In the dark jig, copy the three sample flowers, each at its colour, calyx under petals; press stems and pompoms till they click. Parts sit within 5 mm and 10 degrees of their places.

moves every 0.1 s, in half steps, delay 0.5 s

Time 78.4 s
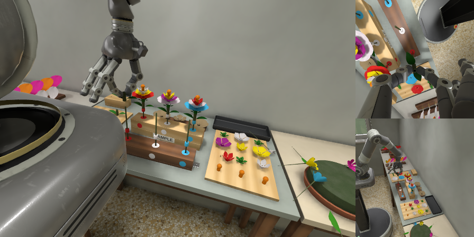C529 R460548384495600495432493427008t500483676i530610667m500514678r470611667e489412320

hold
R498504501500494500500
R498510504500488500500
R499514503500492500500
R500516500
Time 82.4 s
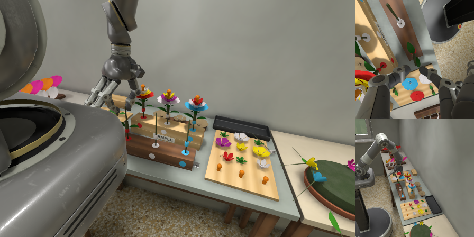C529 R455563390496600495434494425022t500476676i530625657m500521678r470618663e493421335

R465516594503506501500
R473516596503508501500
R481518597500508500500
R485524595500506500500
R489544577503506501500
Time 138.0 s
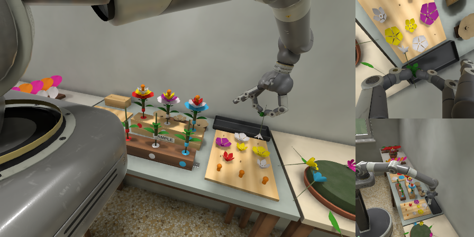C529 R597570409494600506435492575007t500482658i530615665m500512660r470613666e533471339

R519518482499492498500
R512522489
R507524496
R503522498
R502520499
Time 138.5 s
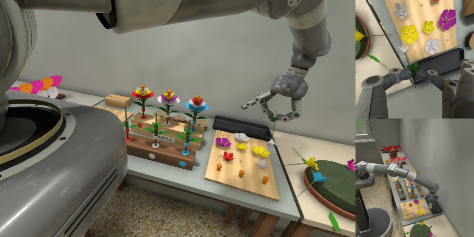C529 R605571402493600505423492563007t500482658i530615665m500512660r470613666e537476336

R500520500
R498520501
R498516501
R495510503
R490504507
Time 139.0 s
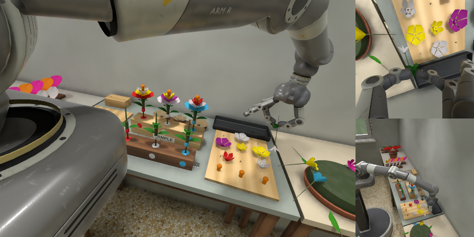C529 R607578399493600504422492561007t500482658i530615665m500512660r470613666e539482336

R487502509
R487502509
R488504508
R488504508
R488504508
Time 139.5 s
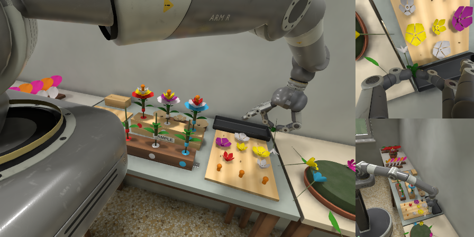C529 R607582400493600504422492562007t500482658i530615665m500512660r470613666e539484336

R487504509
R486506507
R487504506
R489504505
R489504505
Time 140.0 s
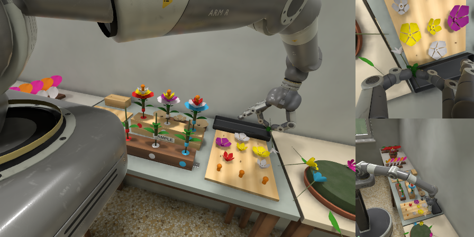C529 R603583402494600504421492561007t500482658i530615665m500512660r470613666e538482337

R493502504
R497500502
hold
hold
R499496506
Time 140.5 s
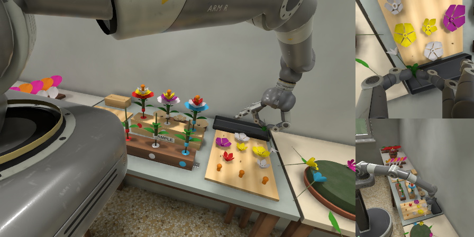C529 R600584404494600504422492562007t500482658i530615665m500512660r470613666e537481338

R497490509
R495488511
R495488511
R497488509
R497490509
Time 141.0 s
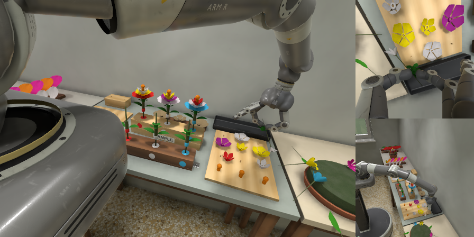C529 R599584405494600504422492562007t500482658i530615665m500512660r470613666e537480338

R497494507
hold
hold
R500506500
R497514499
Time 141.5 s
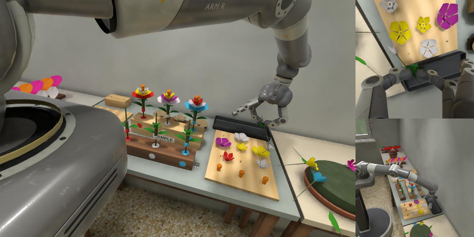C529 R598581408494600504422492562007t500482658i530615665m500512660r470613666e535480340

R496518501
R497518502
R498518501
R498518501
R498518504
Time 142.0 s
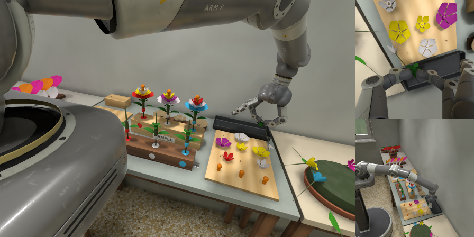C529 R598582408494600504422492562007t500482658i530615665m500512660r470613666e535480340

R496518505
R494516506
R496516505
R496518505
R496518505
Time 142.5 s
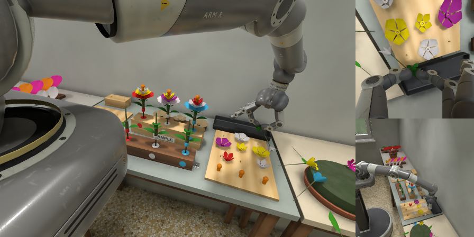C529 R597587409493600504422492562007t500482658i530615665m500512660r470613666e535483341

R496514505
R498514504
R497514502
R495514503
R496512505
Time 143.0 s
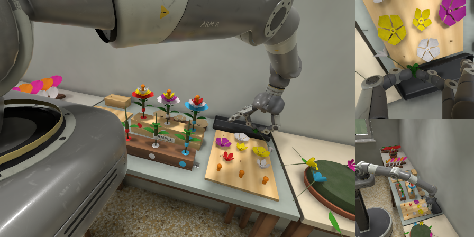C529 R596592410493600504422492562007t500482658i530615665m500512660r470613666e535487342

R497512502
hold
R500502500
hold
hold
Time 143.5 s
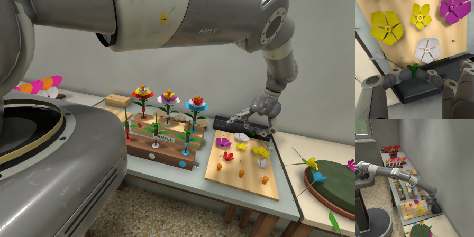C529 R595596411493600504422492562007t500482658i530615665m500512660r470613666e534491343

R492498510
R486496519
R485496525
R487496523
R489494522
